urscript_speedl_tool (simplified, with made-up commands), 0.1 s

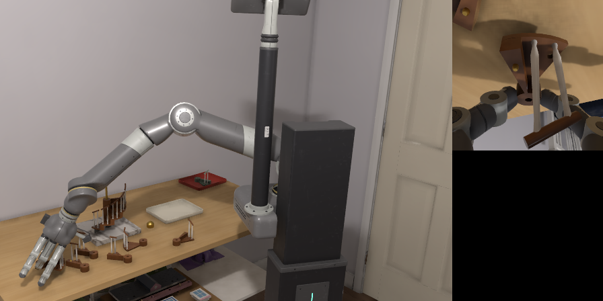R -569 820 1419, -50 86 -5, 10 0 -99, 21, tips 0 -22 175, 30 106 171, 0 22 178, -30 109 170. Base. Camera 873, 1 29 96, 100 -4 0

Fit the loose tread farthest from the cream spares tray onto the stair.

speedl(in_tool([-0.001, -0.091, -0.253, 0.00, 0.00, 0.00]), a=5)
rq_move(244)
set_thumb([0.000, 0.000, 0.000])
set_index([0.000, -0.036, 0.015])
set_middle([0.000, 0.000, 0.000])
set_ring([0.000, 0.014, -0.018])
set_base([0.000, 0.000, 0.00])
